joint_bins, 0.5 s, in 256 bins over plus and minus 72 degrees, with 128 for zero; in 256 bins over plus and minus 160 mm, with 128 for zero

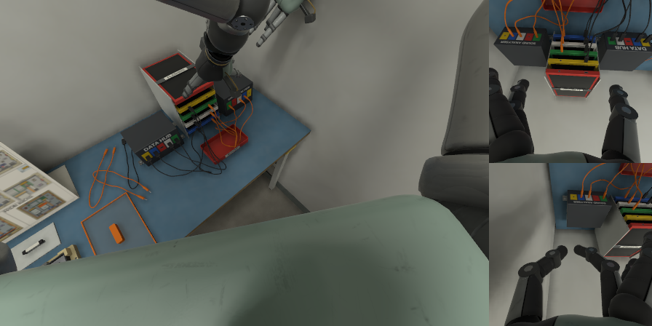R joints 120 27 -125 60 -53 34 5, 773 -232 358, 38 29 -88, -62 78 -1, 9, tips 0 -14 145, 23 102 129, 0 13 146, -23 98 133. L joints 131 -6 -121 94 -73 9 121, 598 9 310, 51 26 -82, -47 88 -1, 126, tips 0 74 146, 23 -102 129, 0 -74 147, -23 -103 129. Torso joints 790. Base. Camera 120 -14 658, 47 -9 -88, -19 -98 0

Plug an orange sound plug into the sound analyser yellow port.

128 128 128 128 128 128 128 68 128 119 128 128 128 128 128 137 129 128 128 128 128 144 126 143 132 125 123 211 128 116 128 128 128 128 128 141 127 128 128 128 128 128 128 128
